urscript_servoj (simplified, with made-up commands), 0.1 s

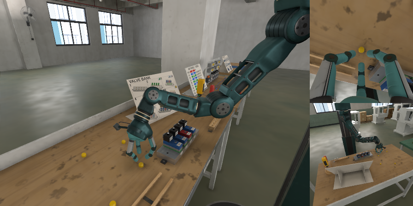R joints -46 30 76 28 -78 135, 396 401 61, -1 -1 -100, 3 -100 1, 34, tips 0 -25 153, 22 13 153, -22 13 153. Torso joints 750. Base. Camera 12 731 493, 63 -68 -38, -73 -68 1
servoj([-0.8024, 0.5162, 1.3310, 0.4933, -1.3560, 2.3580])
rq_move(197)
set_thumb([0.000, -0.025, 0.153])
set_index([0.022, 0.013, 0.153])
set_middle([-0.022, 0.013, 0.153])
set_torso([0.750])
set_base([0.000, 0.000, 0.0000])

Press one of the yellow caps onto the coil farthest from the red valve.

servoj([-0.8011, 0.5049, 1.2873, 0.5026, -1.2975, 2.3283])
set_middle([-0.022, 0.012, 0.153])
set_base([0.000, 0.000, -0.0001])
